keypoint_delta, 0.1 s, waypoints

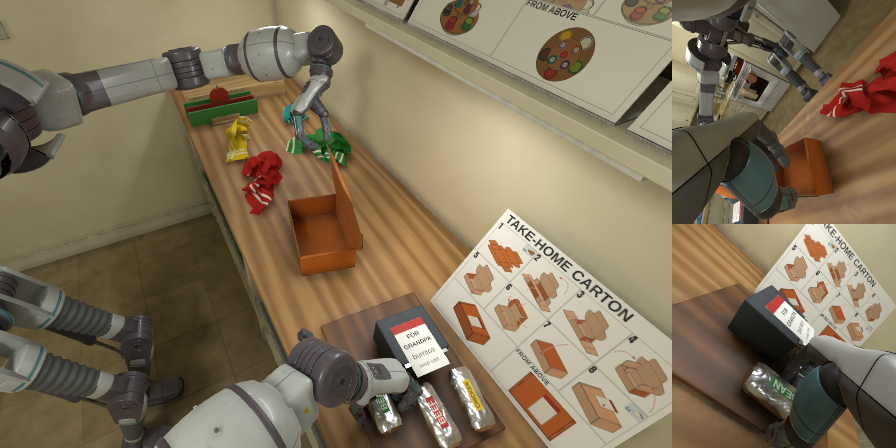R 100 764 259, 6 98 -16, 93 0 37, 65, tips 21 15 154, 30 101 154, 6 100 155. L -41 572 924, 37 87 -32, 77 -9 64, 32, tips 21 -32 153, 30 -84 154, 6 -85 155. Base. Camera 1659, 1 70 71, 100 -2 0

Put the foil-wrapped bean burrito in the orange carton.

R502500502507500503493500497t500504500i500496500m500496500 L499499499497501499504501505t500499500m500500500 B500499500
